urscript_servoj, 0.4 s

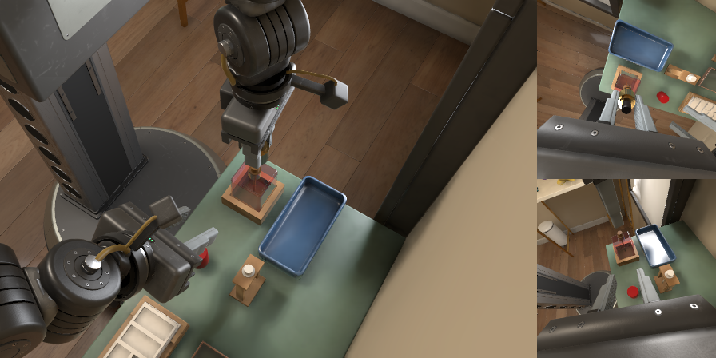R joints 57 64 -46 133 -63 14 -105, 402 -205 980, 8 74 -66, 99 -10 0, 36. L joints 117 -9 -101 101 -69 20 30, 414 -73 1000, 4 -3 -100, 13 -99 4, 26. Torso joints 694. Camera 592 -389 1597, -21 42 -88, 85 53 5
servoj([0.9941, 1.1214, -0.8064, 2.3224, -1.0965, 0.2526, -1.8284]) # right
rq_move(171) # right
servoj([2.0380, -0.1548, -1.7609, 1.7637, -1.2006, 0.3505, 0.5176]) # left
rq_move(194) # left
set_torso([0.694])

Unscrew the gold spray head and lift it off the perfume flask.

servoj([1.0514, 0.9222, -0.8460, 2.3552, -1.1405, 0.0968, -1.6807]) # right
rq_move(193) # right
servoj([2.0558, -0.0399, -1.7384, 1.9740, -1.1359, 0.1679, 0.3776]) # left
rq_move(217) # left
